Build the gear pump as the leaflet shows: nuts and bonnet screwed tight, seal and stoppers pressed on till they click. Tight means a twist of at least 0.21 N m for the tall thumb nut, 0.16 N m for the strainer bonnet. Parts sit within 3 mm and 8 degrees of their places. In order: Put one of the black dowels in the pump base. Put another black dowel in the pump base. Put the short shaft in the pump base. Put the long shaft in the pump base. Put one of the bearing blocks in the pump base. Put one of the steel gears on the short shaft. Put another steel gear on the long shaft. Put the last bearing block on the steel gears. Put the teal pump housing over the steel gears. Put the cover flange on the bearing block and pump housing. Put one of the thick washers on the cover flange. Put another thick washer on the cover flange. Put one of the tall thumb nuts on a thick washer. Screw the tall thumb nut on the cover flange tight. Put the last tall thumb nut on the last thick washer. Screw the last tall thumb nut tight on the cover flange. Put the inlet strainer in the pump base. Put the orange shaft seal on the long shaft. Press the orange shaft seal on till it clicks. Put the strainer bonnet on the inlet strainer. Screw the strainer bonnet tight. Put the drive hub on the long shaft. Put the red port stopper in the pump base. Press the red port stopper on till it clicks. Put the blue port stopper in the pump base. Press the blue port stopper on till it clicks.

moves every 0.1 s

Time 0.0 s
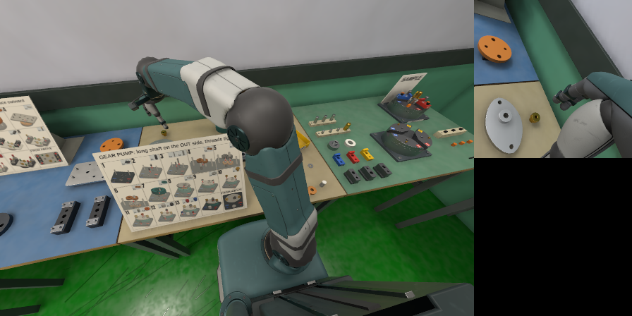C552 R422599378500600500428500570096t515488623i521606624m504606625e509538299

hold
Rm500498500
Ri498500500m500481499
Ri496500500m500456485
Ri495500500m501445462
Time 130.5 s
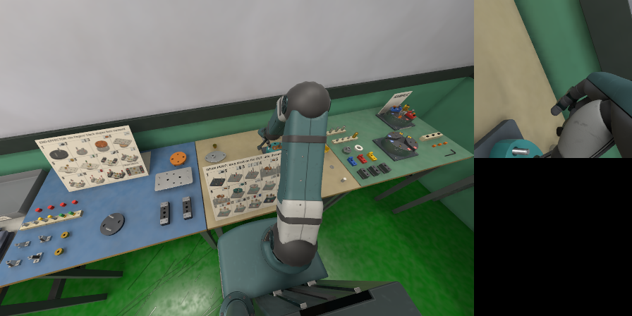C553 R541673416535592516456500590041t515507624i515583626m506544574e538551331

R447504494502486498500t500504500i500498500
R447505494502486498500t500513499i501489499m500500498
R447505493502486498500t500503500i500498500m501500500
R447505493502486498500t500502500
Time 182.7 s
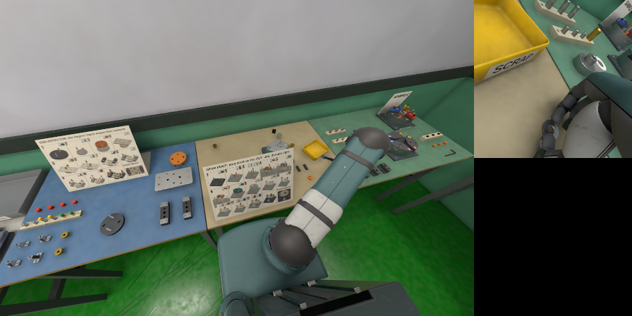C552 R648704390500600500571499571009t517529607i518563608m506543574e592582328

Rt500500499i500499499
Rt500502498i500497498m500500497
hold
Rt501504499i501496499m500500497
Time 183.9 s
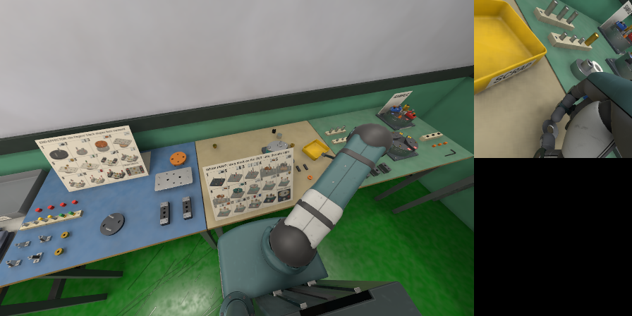C552 R646698391500600500570500572009t518529607i518563608m506544566e591578328

R472474513500495500500
R462475518500493500500
R457478521500492500500
R455481522499491500500
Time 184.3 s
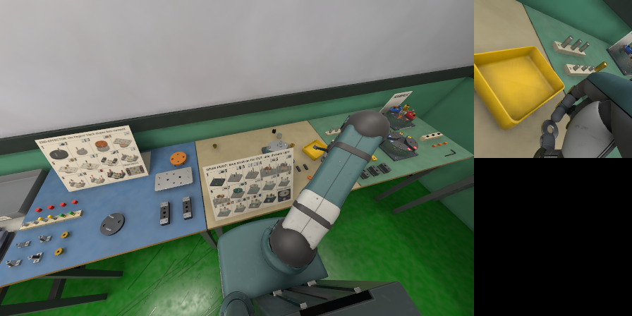C552 R630688399500600501561499579009t518529607i518563608m506545564e582568329

R454483522499491501500
R453485522500491501500
R452486523500491500500
R452487523500490500500
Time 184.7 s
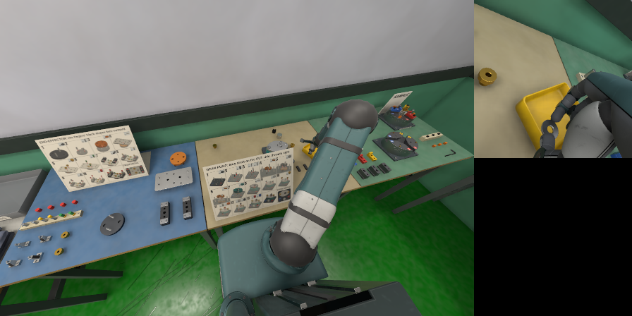C552 R610681408500600500550500587009t518529607i518563608m506545564e571562331

R451489523500490500500
R451491523500491501500
R451494523500491501500
R452497523500490500500
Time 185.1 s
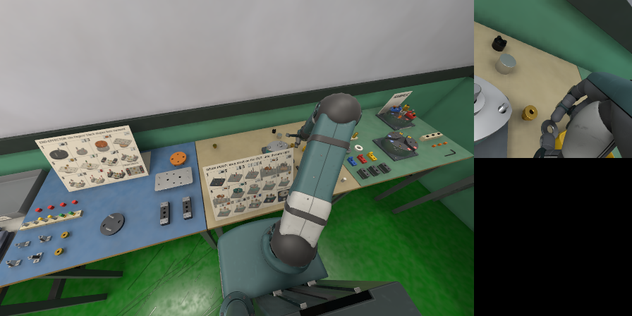C552 R589678418500600500536500593009t518529607i518563608m506545564e562560334

R460503519500492500500
R470508514500495501500
R483507508500497501500
R493503502
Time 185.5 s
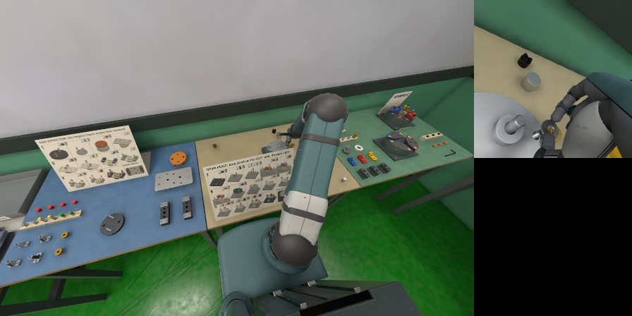C553 R579680422500600499530501596009t518529607i518563608m506545564e557562337

hold
hold
hold
hold
R500505500
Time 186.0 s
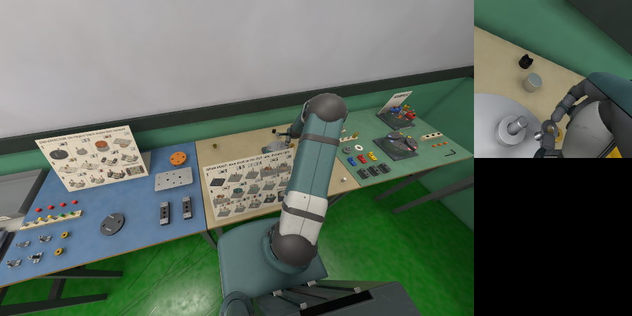C553 R579680422500600500530501596009t518529607i518563608m506545564e556562337

R500510500
R501511501
R501509500
R500508500
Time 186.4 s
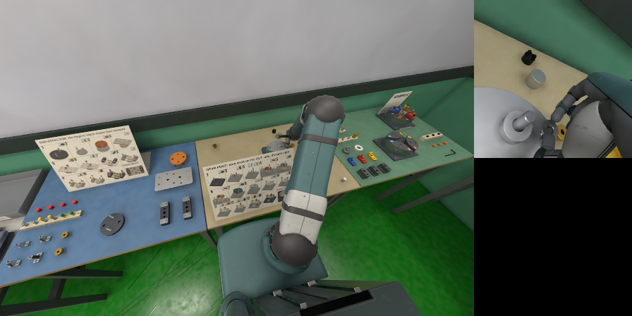C553 R579684422500600499530501596009t518529607i518563608m506545564e557565339

R500509500
R500506500
R500502500
hold
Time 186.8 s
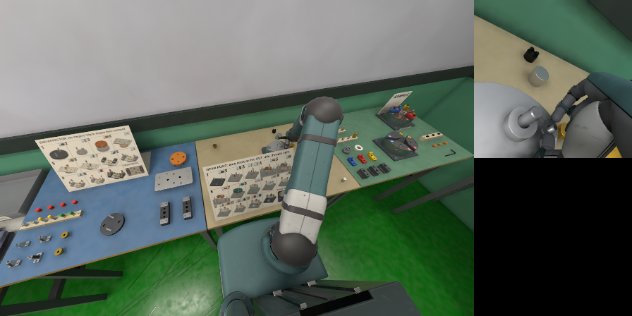C552 R579687423500600500530500596009t518529607i518563608m506545564e557566340

hold
Rt500501499i500498499
Rt500501500i500499500
Rt500498500i500502500
Rt500495501i500505500
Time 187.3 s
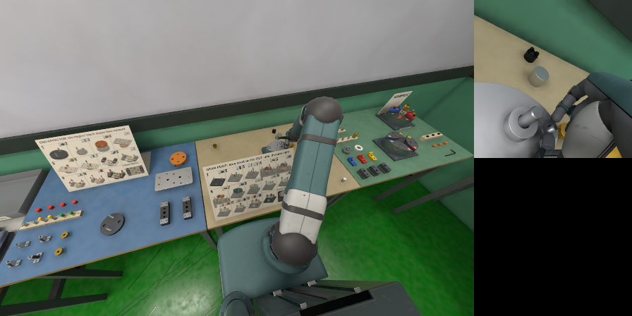C552 R579687423500600500530500596010t518529607i518563608m506545564e557566340

Rt499493501i499508500m500499503
Rt500496501m500499506
Rt499498499i499503500m500499507
Rm500500506
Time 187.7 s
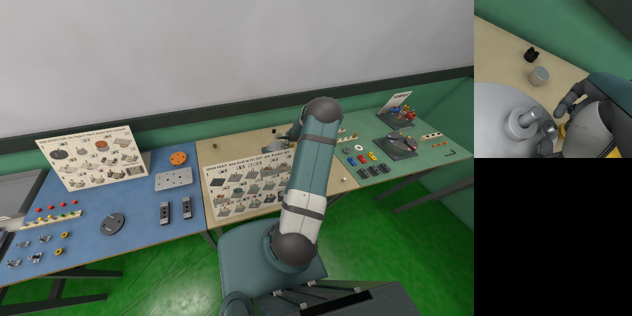C552 R579687423500600500530501596018t517523608i517571608m506543570e557566340

Rm500500504
Ri500499500
R500498500
R500494500t500501500m500500501
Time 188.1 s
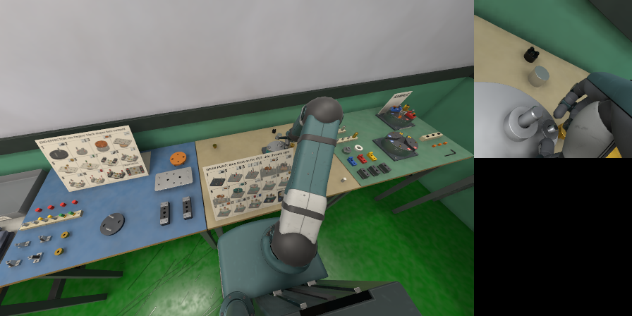C553 R579687423500600500530501596018t516523606i517570608m506543573e557566340

R500488500
R500481500
R500482500
R500491499
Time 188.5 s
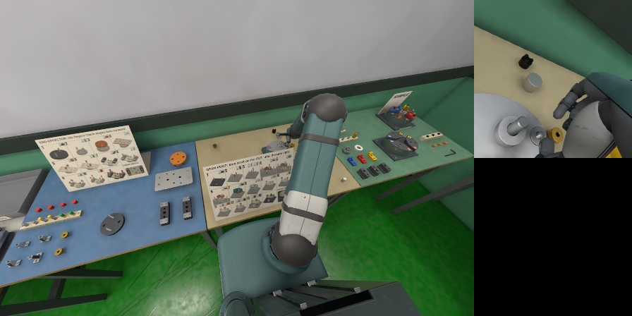C552 R579680423500600500530500596017t517524606i517570608m506543574e556562338

R500498500
hold
hold
Rt501499501i500501502
Rt501494508i498508510
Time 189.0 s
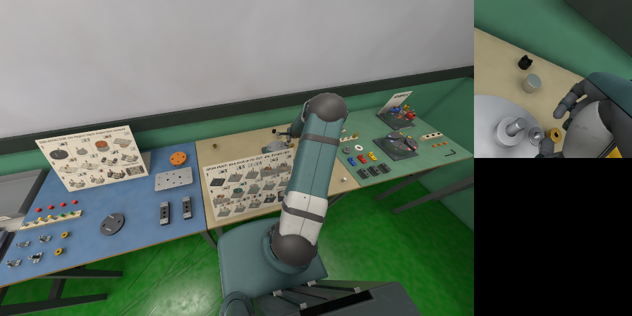C552 R579679423500600500530500596018t517524607i517571610m506543574e556562337

Rt501482516i498522516
Rt501471515i499528513
Rt499471508i501522506
Rt499482501i501512500
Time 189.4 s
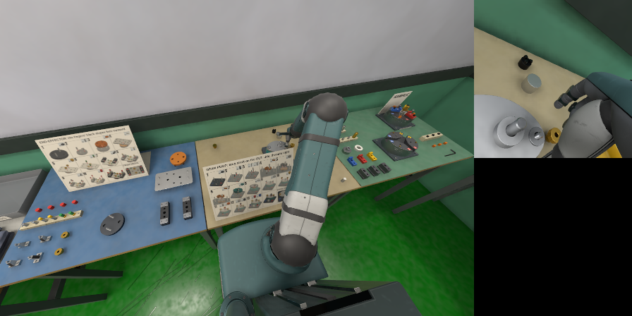C553 R579680423500600500530500596065t517493624i515602625m506543574e556562337

Rt497493500i500506499
Rt498497499
hold
hold
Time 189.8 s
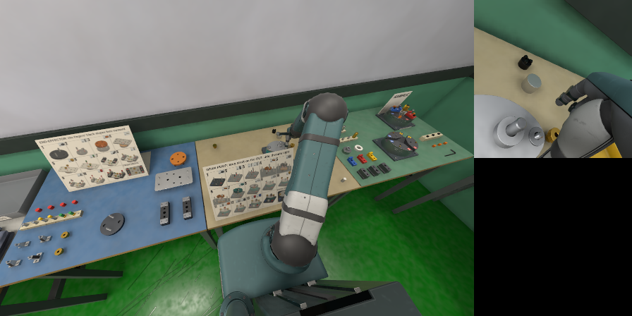C553 R579680423500600500530500596071t515488623i515605624m506543574e556562337

R511496506500501500500t500514502i500489502
R523493513500503500500i500483502
R532497518500504500500t500513501i500485501
R535505518501505500500i500489500
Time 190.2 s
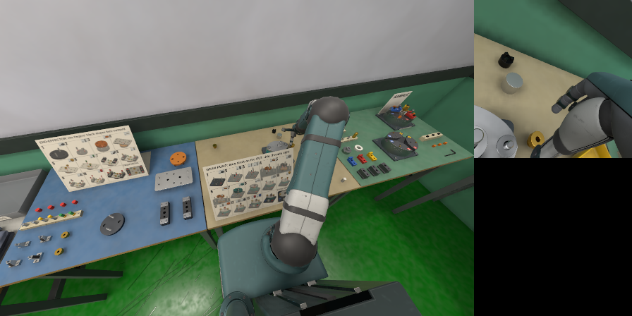C552 R589678429500600499534501594049t515501625i515589626m506543574e560565339

R526515514501504500500t500504500i500490500
R514520507t500501499i500489500
R505514502t500501498i500490500
Rt500507499i500495500
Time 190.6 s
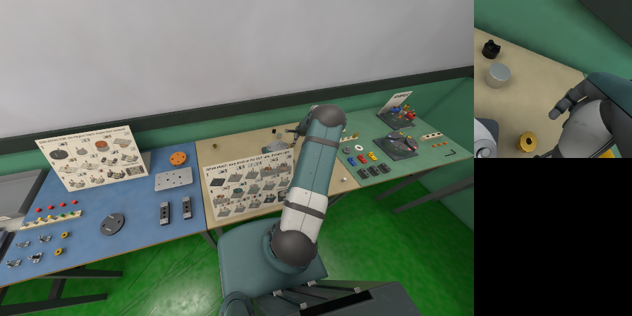C553 R594685431500600500537500593039t515505625i515576626m506543574e564573342

Rt500508500i500497500
Rt500510500
Rt500499500i500498500
Rt500503499i500494499m500500499
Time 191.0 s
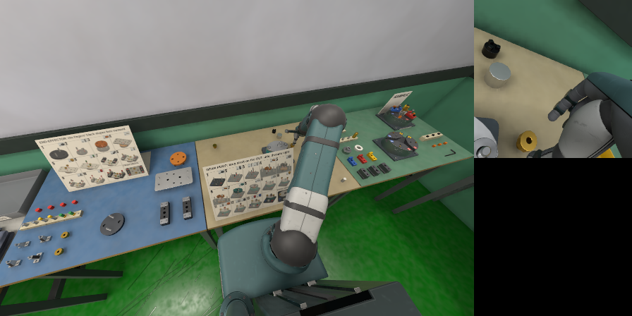C553 R594685431500600500537500593031t515512625i515574626m506543574e564573342

Rt500504500i500500499m500501500
R500503500t500505500i500501500
R500515500t500505500m500500501
R500527501i500497500m500499500
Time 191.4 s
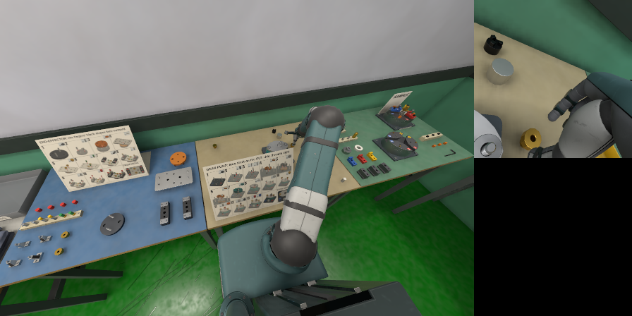C552 R594689431500600500537500593026t515518624i515574625m506544574e564575343

R500527501t500501500i499500500
R500519500t500501500i500501500
R500510499
Rm500501500
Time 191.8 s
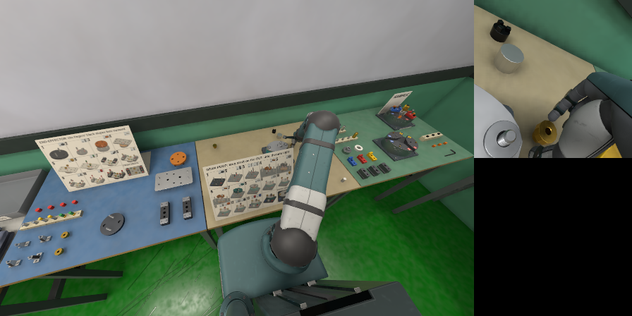C552 R594696431500600500537500593024t515519624i515574625m506543574e565581346

hold
hold
Rt500505500i500495500
hold
Rt500505500i500495500
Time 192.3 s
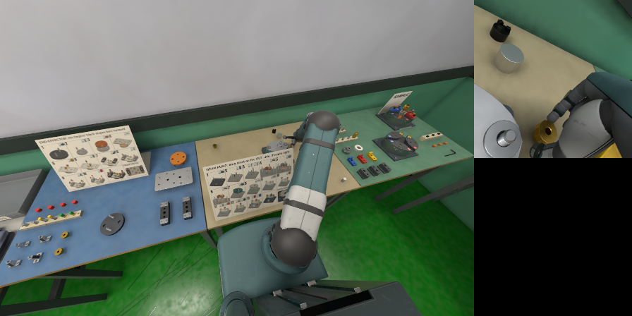C553 R594696431500600500537500593019t516523624i515570625m507544574e565581346

Rt500504500i500495500
Rt500504500i500495500
Rt500504500i500495500
Rt500505500i500497500
Rt500502499i500497499
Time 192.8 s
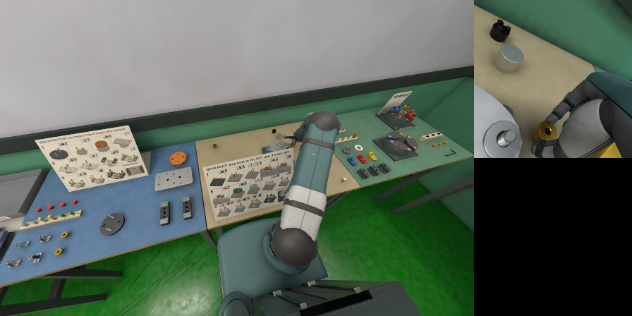C553 R594696431500600500537500593013t516527625i515566626m507544574e565581346

Rt500505498i501493498m500500499
Rt500509497i501490497m500500497
Rt500511497i501490497
Rm500500497
